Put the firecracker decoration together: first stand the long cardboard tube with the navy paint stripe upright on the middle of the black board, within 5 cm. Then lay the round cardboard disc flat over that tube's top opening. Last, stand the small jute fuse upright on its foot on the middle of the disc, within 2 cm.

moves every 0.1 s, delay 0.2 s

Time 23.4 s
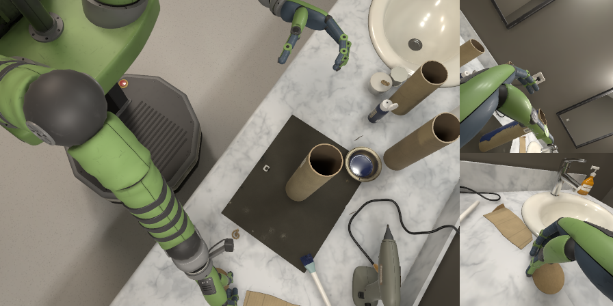C574 R506747234531595505516499401023t515522647i523560643m506560643e449616297 L544662344492491401400499508094t515514645i523405644m506404644e488583400

R460501504
R460501505
R460501504
R460501505
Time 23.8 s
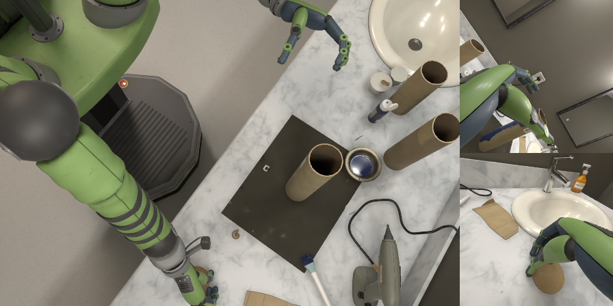C574 R492747235531595504516499401023t515522647i523560643m506560643e442611291 L544662344492491401400499508094t515514645i523405644m506404644e488583400

R459501504t499500499
R459501505
R460501504m500502502
R461501504t500499500
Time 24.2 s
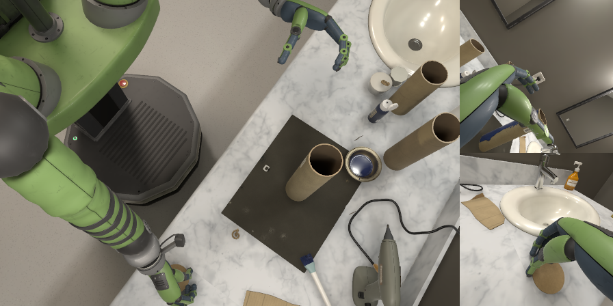C574 R478747236531595504516499401023t515522647i523560643m506560643e435607284 L544662344492491401400499508094t515514645i523405644m506404644e488583400

R464501504
R468502504e488498490
R473502503
R478502503
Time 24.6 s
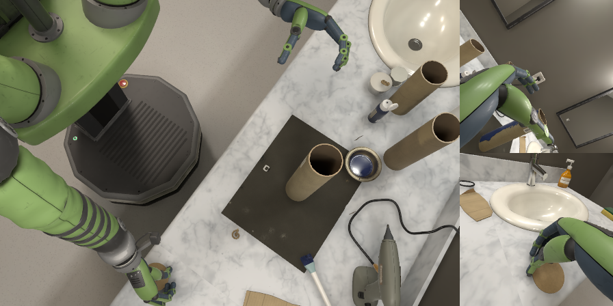C574 R465747237531595504516499401023t515522647i523560643m506560644e428604278 L544662344492491401400499508094t515514645i523405644m506404644e488583400

R482502503
R485502503
R488502502
hold
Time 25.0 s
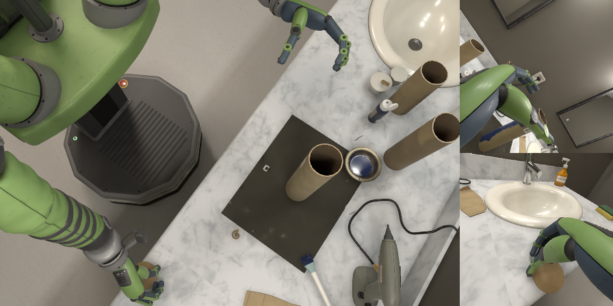C574 R459747238531595504517499401023t515522647i523560643m506560644e425603276 L544662344492491401400499508094t515514645i523405644m506404644e488583400

Rm499502501
hold
hold
R498498501502502499500t500497500i500502500m500504501
R498494501503505498500i500503500m500505501
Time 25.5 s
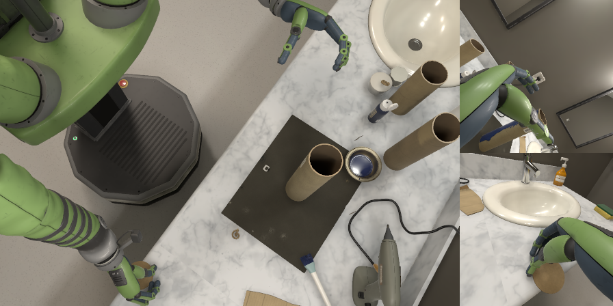C574 R457747238531595504516499401023t515522647i523560643m506560643e424603275 L544662344492491401400499508094t515514645i523405644m506404644e488583400

R497490502506509495500t500496500i500503500m500506501
R496488503507512493500m500502500
R491490505509514491500m500499499
R487494507510516490500
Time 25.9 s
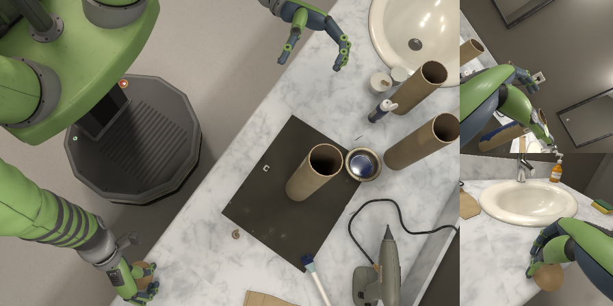C574 R456745238535593506509503400031t515519647i523563643m506566644e421601275 L544662344492491401400499508094t515514645i523405644m506404644e488583400

R484497509510517489500
R484497509510517489500
R483498510510517490500
R484498510510517490500
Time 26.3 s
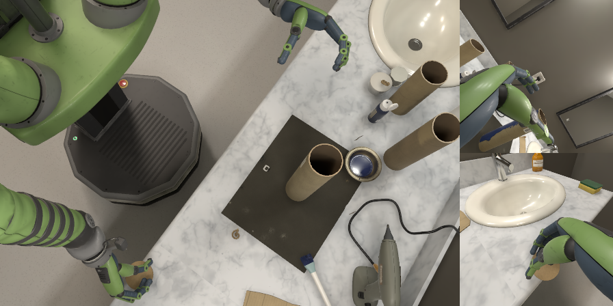C574 R453743241548587509490515402031t515518647i523563643m506564643e413599271 L544662344492491401400499508094t515514645i523405644m506404644e488583400

R483498510510517490500
R483498510510516489500
R483498510510516489500
R484498511510516489500
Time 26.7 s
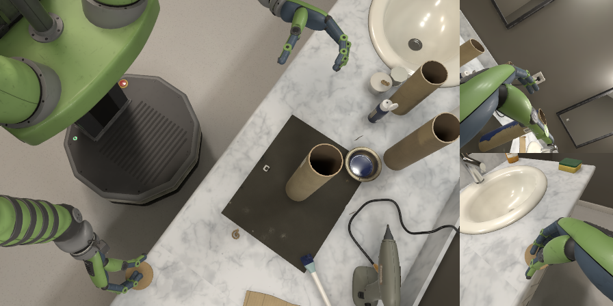C574 R448742244561579508472530409031t515518647i523563643m506564643e406598266 L544662344492491401400499508094t515514645i523405644m506404644e488583400

R485498510510517490500
R485499510511517490500i500501500
R487500508511517490500t500504501i500498500m500499500
R489503506510517489500t500501500i500499500
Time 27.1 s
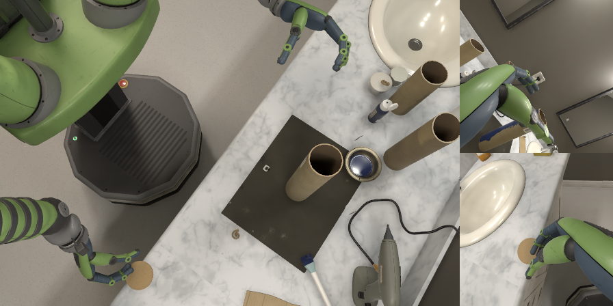C574 R443741247572570503459545421031t515518647i523563643m506564643e397599261 L544662344492491401400499508094t515514645i523405644m506404644e488583400

R491505503510517489500t500503500
R493506502510517489500t500500499m500499500
R494506501510516490500t500502500i500498500
R494507502510516490500t500499500i500499500m500498500
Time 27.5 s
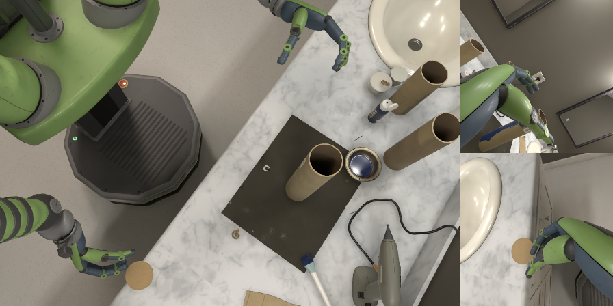C574 R439742249580559495451561438027t515520647i523562643m506563643e391602257 L544662344492491401400499508094t515514645i523405644m506404644e488583400

R494507502510517490500t500499500
R494507502510517489500t500500499
R495506502510517489500t500501500
R495507501510517489500
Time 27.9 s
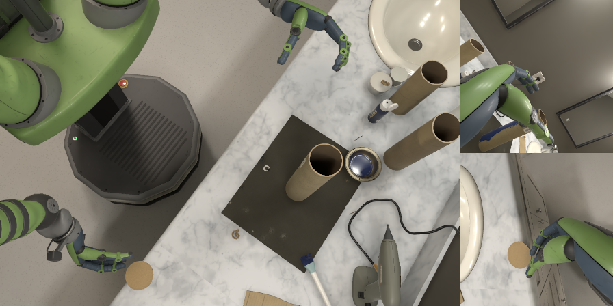C574 R438743248585551486448573455026t515520647i523561643m506562643e385607251 L544662344492491401400499508094t515514645i523405644m506404644e488583400

R497507500510517490500t500499500e489516489
R499508499510517490500i500499500m500499500e490517489
R501508499510516490500e489518489
R501508498510516489500t500501500i500498500m500498500e488520489
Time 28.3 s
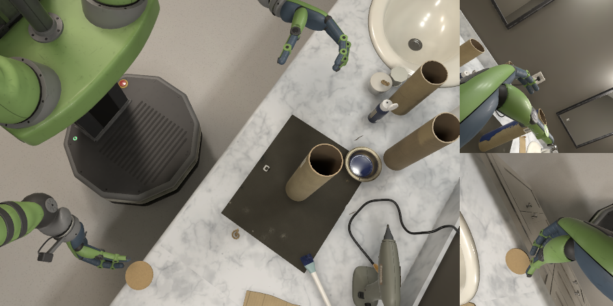C574 R437746248586541471452585479025t515521647i523561643m506561643e380613247 L544662344492491401400499508094t515514645i523405644m506404644e488583400

R501508498510517489500t500503500i500499500m501500500e486520489
R502508498510517490500t500507500i500497499m500499499
R505506496510516490500t500503500i500497500m500497500
R508503494509514491500t500502500i500498500m500499500
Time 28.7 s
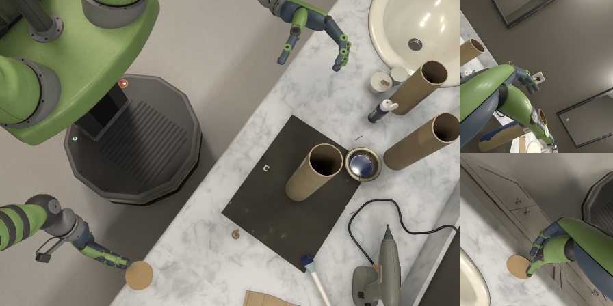C574 R437749246585535460460592497022t515522647i523560643m506560643e375620243 L544662344492491401400499508094t515514645i523405644m506404644e488583400

R509501494507511493500t500501500i500500501m500500501
R507500495505508495500t500504500i500496501m500496501
R505499497502505497500
Rt500504500i500494500m500495500
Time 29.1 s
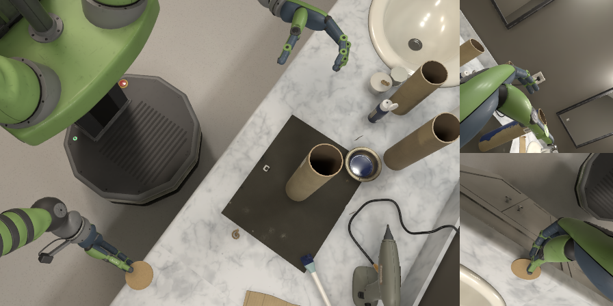C574 R440750243579531448472595515016t515527647i523558644m506559644e372625240 L544662344492491401400499508094t515514645i523405644m506404644e488584400

Rt500504499i500494499m500494499
Ri500494499m500494499
Rt500504499i500495500m500495500
Rt500501500i500499500m500501500
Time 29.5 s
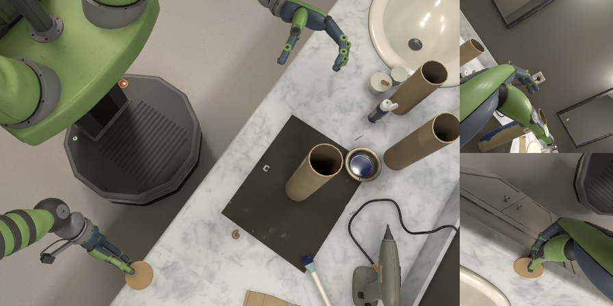C574 R440750242578531445475595517005t515531646i523551644m506552644e371626240 L544662344492491401400499508094t515514645i523405644m506404644e488584400

Rt500504500i499498499m500500499
Rt500508499i498496497m500498498
Rt500511500i498494497
Rm500497499
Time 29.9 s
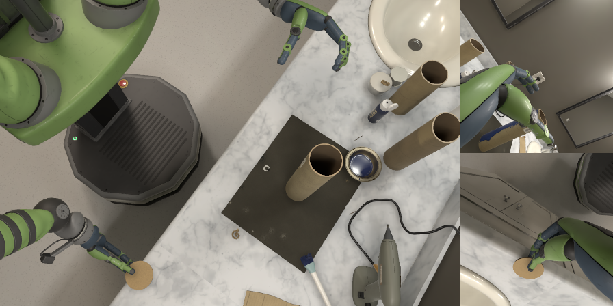C574 R440750242578531445475595517002t515532646i523549644m506550644e371626240 L544662344492491401400499508094t515514645i523405644m506404644e488584400

Ri499493497m500496499
R500499502t501509499
hold
hold
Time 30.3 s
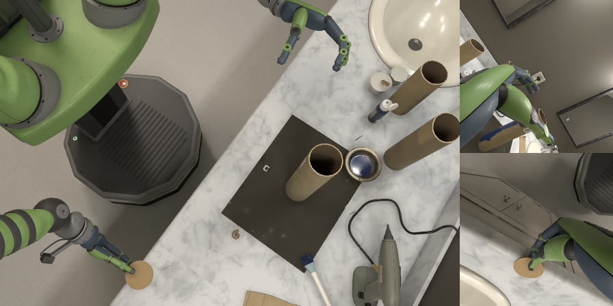C574 R440750242578531445475595517000t515534647i523549644m506550644e371626240 L544662344492491401400499508094t515514645i523405644m506404644e488584400

hold
R500496501
R501492502
R505484504500499500500
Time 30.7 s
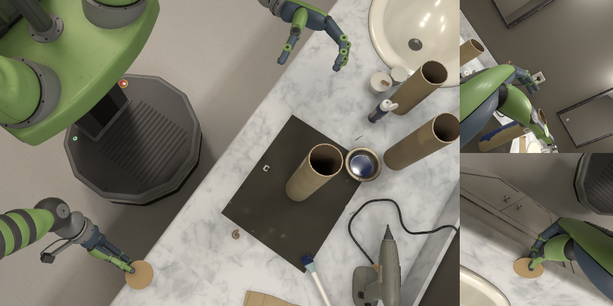C574 R440750242578531445475595517001t515533646i523549644m506549644e371626240 L544662344492491401400499508094t515514645i523405644m506404644e488584400

R511476508500498500500
R521468514500496500500
R529463519500494500500
R537459523500493500500
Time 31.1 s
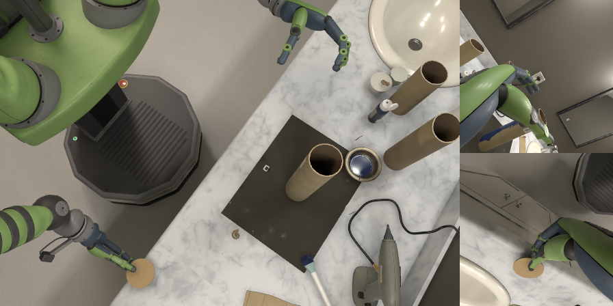C574 R443744244579531447474595517001t515533646i523548643m506550644e372621242 L544662344492491401400499508094t515514645i523405644m506404644e488584400

R540457526500492500500
R542457527500492500500
R543457527500492499500
R543457527500492499500
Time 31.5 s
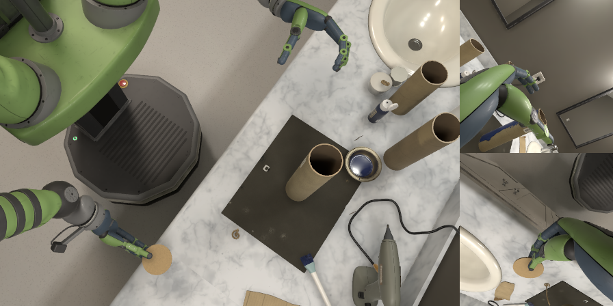C574 R457730253583531454473595515001t515533646i523548643m506550644e379608250 L544662344492491401400499508094t515514645i523405644m506404644e488584400

R543456527500491500500
R543457527500491500500
R543457526500492500500
R543457526500492500500
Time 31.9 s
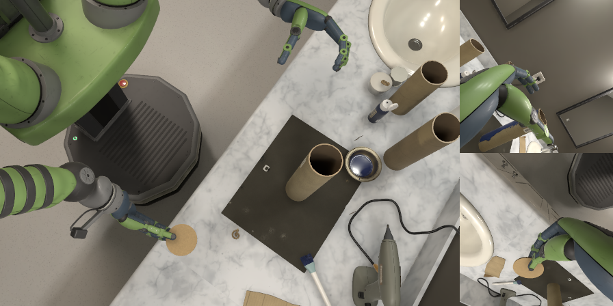C574 R473714263588531463471595512001t515533646i523548643m506550644e385594262 L544662344492491401400499508094t515514645i523405644m506404644e488584400

R543456526500492500500
R543457527500492500500
R542458527501492500500e512479538
R540460525501492499500t502510499i499495498
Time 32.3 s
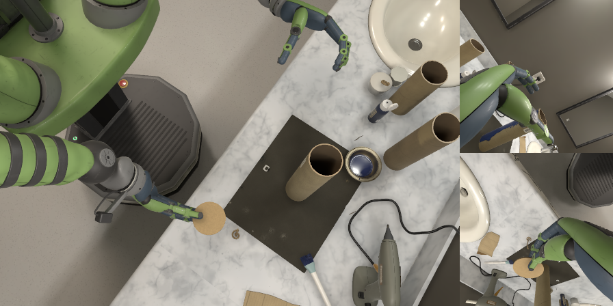C574 R489699273591531472470595509001t515533646i523548643m506550644e389583276 L544662344492491401400499508094t515514645i523405644m506404644e488584400

R538461523500493499500e507490521
R538462523500493499500e504497507
R539460524500493500500e505502498
R541460525500492500500
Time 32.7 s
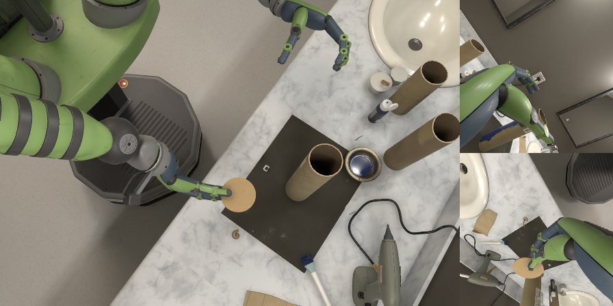C574 R502686281593531480470595507000t515534646i523549644m506550644e392577288 L544662344492491401400499508094t515514645i523405644m506404644e488583400

R542462525500491500500
R543470521500491500500
R544480515500492500500
R542491510500492500500
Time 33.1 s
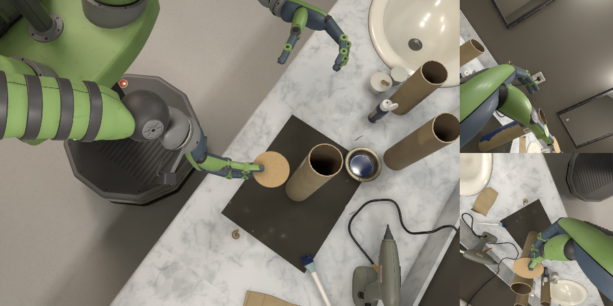C574 R519671292595531490469595504000t515534646i523549644m506550644e395578287 L544662344492491401400499508094t515514645i523405644m506404644e488583400

R538500505501493499500
R530504501501494499500
R520504500500496499500
R511502500
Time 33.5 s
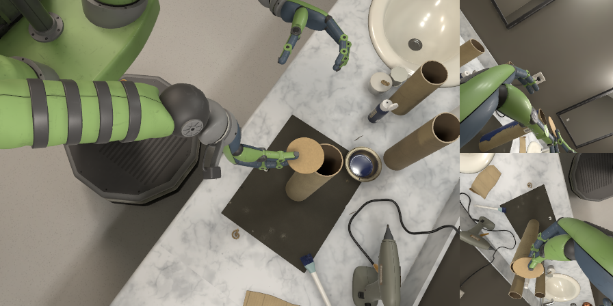C574 R535668296595531500469595501000t515534646i523549644m506550644e405585282 L545662344492491401400499508094t515514645i523405644m506404644e488583400

hold
hold
hold
hold
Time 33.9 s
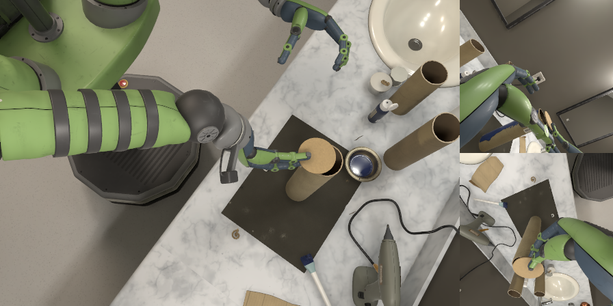C574 R539669296595531502469595500000t515534646i523549644m506550644e409588280 L544662344492491401400499508094t515514645i523405644m506404644e488583400

hold
hold
R498499500
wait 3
R500501500500500501500
R501504500500500502500
R502507499
R502509499500500502500
R500508500
